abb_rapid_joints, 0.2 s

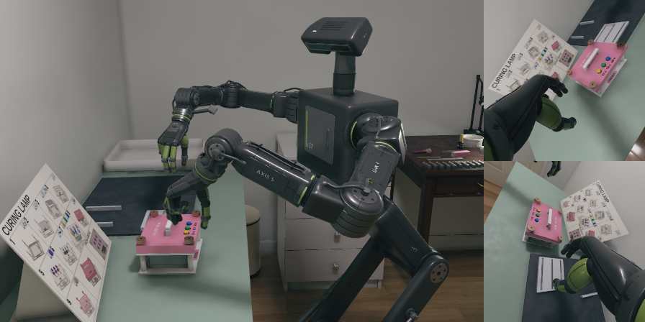R joints 92 66 -83 111 93 -61 1, 473 -224 195, 1 0 -100, 71 71 1, 57, tips 15 10 124, 24 82 125, 6 83 125, -10 41 67, -21 39 60. L joints 71 45 -53 94 80 -77 -5, 542 177 194, 0 0 -100, -68 74 0, 57, tips 15 -11 125, 24 -83 125, 6 -83 125, -10 -40 66, -21 -39 60. Torso joints 385. Base. Camera 782 1142 661, -34 -89 -31, -93 36 -2
T_ROB_R: MoveAbsJ [91.8,65.8,-82.9,110.9,93.2,-60.5,0.5], vmax, fine, tool0;
T_ROB_R: g_MoveTo 57.4;
T_ROB_R: Set_thumb [14.8,10.2,123.7];
T_ROB_R: Set_index [23.7,82.5,125.1];
T_ROB_R: Set_middle [6.4,82.7,124.8];
T_ROB_R: Set_ring [-9.8,40.5,66.5];
T_ROB_R: Set_little [-20.9,38.8,59.8];
T_ROB_L: MoveAbsJ [71.2,44.8,-53.2,94.1,80.3,-76.7,-4.8], vmax, fine, tool0;
T_ROB_L: g_MoveTo 56.9;
T_ROB_L: Set_thumb [14.6,-10.8,124.6];
T_ROB_L: Set_index [23.8,-82.6,125.0];
T_ROB_L: Set_middle [6.1,-82.7,125.1];
T_ROB_L: Set_ring [-10.2,-40.2,65.8];
T_ROB_L: Set_little [-21.3,-38.6,59.8];
Set_torso [384.5];
Set_base [0.0,0.0,0.0];

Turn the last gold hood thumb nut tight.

Stop;
